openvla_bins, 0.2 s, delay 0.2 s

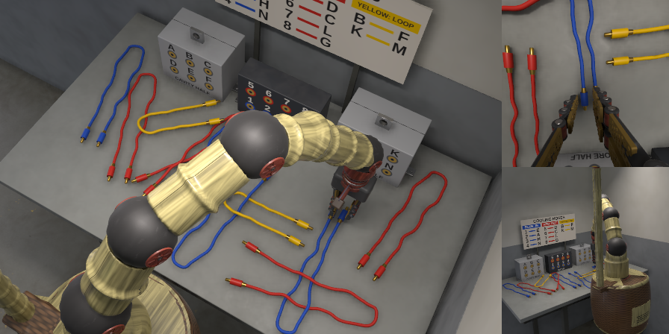R 236 109 1537, -3 50 87, -85 -47 24, 26. Base. Camera 1450, 2 -50 -87

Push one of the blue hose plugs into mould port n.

124 145 131 129 128 125 51 128 128 128
